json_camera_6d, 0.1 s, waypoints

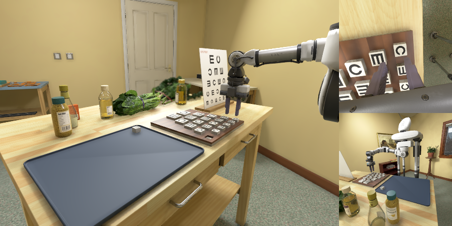R 276 -4 811, -1 96 29, 80 18 -57, 32. Base. Camera 288, 1 -96 -29
{"arm": {"position": [0.276, -0.004, 0.811], "rotation": [0.596, -0.224, 0.771, 0.803, 0.181, -0.568], "gripper": 0.032}, "base": [0.000, 0.000, 0.000]}

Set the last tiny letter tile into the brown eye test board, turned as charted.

{"arm": {"position": [0.174, 0.000, 0.788], "rotation": [0.261, -0.276, 0.925, 0.965, 0.085, -0.247], "gripper": 0.061}, "base": [0.000, 0.000, 0.000]}
